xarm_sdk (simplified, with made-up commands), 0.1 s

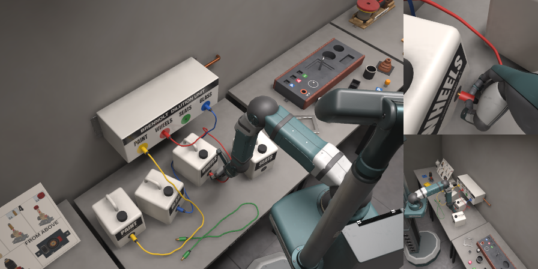R 492 258 37, 13 72 -68, 42 -66 -63, 3, tips 17 34 107, 19 58 109, 7 45 62. Base. Camera -316 564 1469, 58 -18 -79, -30 -95 0
arm.set_servo_cartesian([492.1, 257.7, 37.5, -137.2, -22.6, 12.6])
arm.set_gripper_position(27)
arm.move_thumb(16.7, 33.6, 106.8)
arm.move_index(18.6, 58.5, 109.3)
arm.move_middle(6.7, 44.9, 62.3)
base.move(0.0, 0.0, 0.0)

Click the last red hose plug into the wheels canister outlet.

arm.set_servo_cartesian([489.6, 256.5, 34.3, -137.3, -22.4, 12.6])
arm.set_gripper_position(0)
arm.move_thumb(20.1, 57.6, 91.7)
arm.move_index(23.0, 35.8, 92.1)
arm.move_middle(6.6, 44.8, 62.4)
base.move(-0.1, 0.0, 0.0)
